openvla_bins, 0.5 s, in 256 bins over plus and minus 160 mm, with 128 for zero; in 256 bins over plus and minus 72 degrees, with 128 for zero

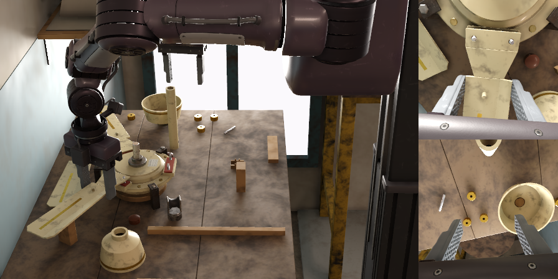R -60 -150 1686, 4 86 50, -97 -8 21, 67. L -227 98 1409, 3 86 50, 83 25 -49, 57. Base. Camera 861, -3 -86 -50

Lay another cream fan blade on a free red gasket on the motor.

128 128 128 128 128 128 156 128 134 132 128 128 128 107 128 128 128
